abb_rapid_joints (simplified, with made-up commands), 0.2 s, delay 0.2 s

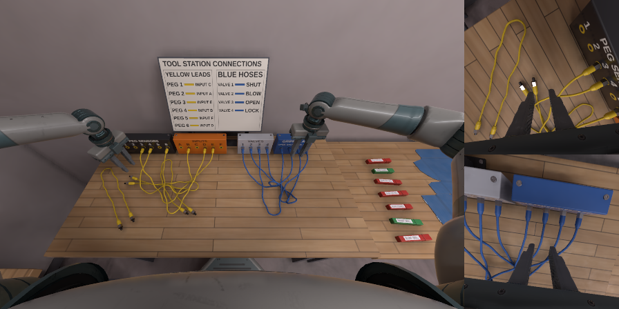R joints 80 50 -95 104 81 -80 55, 585 -297 117, 0 0 -100, 0 -100 0, 30. L joints 96 66 -121 102 87 -64 104, 538 471 89, 0 0 -100, 93 -37 0, 30. Torso joints 831. Base. Head 0 52. Camera 131 1 698, 61 0 -79, 0 -100 0
T_ROB_R: MoveAbsJ [80.5,50.3,-94.9,104.2,80.6,-79.7,55.2], v10, fine, tool0;
T_ROB_R: g_MoveTo 30.3;
T_ROB_L: MoveAbsJ [95.6,66.2,-121.1,101.8,86.6,-63.9,104.1], v10, fine, tool0;
T_ROB_L: g_MoveTo 30.3;
Set_torso [830.6];
Set_base [0.0,0.0,0.0];
Set_head [-0.1,52.0];

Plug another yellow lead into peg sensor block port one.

T_ROB_R: MoveAbsJ [80.4,50.3,-95.0,104.2,80.6,-79.6,55.2], v10, fine, tool0;
T_ROB_L: MoveAbsJ [90.8,65.8,-122.4,107.3,79.9,-59.7,113.1], v200, fine, tool0;
Set_base [-0.1,0.0,0.0];
